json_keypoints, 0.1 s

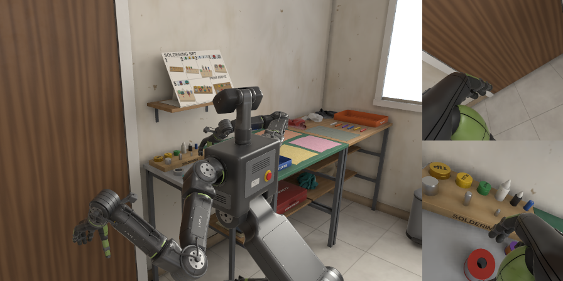R 449 -246 65, 10 19 -98, 96 -28 5, 68, tips 15 5 125, 24 88 126, 7 89 125, -10 40 66, -22 39 59. L 156 569 65, 0 0 -100, -100 0 0, 96, tips 15 12 123, 21 -106 124, 4 -106 125, -13 -107 122, -28 -104 102. Base. Camera -716 1004 711, 63 -71 -31, -75 -67 0
{"right": {"points": [437.0, -269.4, 182.2, 406.7, -234.0, 63.0, 491.7, -258.4, 67.0], "thumb": [15.0, 5.0, 124.6], "index": [23.7, 88.3, 125.5], "middle": [6.9, 88.6, 125.1], "ring": [-9.9, 40.0, 65.8], "little": [-21.7, 39.1, 59.1]}, "left": {"points": [155.4, 569.3, 184.7, 97.5, 569.1, 64.7, 213.5, 569.1, 64.8], "thumb": [15.0, 12.0, 123.1], "index": [21.1, -105.6, 124.2], "middle": [4.0, -106.2, 125.3], "ring": [-12.6, -106.9, 121.5], "little": [-28.1, -104.4, 102.2]}, "base": [0.0, 0.0, 0.000]}

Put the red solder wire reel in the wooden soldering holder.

{"right": {"points": [438.3, -269.8, 170.1, 407.9, -233.2, 51.4, 492.3, -257.5, 54.9], "thumb": [15.0, 5.1, 124.6], "index": [23.6, 87.6, 125.1], "middle": [6.8, 88.6, 125.0], "ring": [-10.0, 39.9, 65.9], "little": [-21.5, 39.0, 59.0]}, "left": {"points": [155.5, 569.2, 184.7, 97.6, 569.1, 64.7, 213.6, 569.1, 64.7]}}
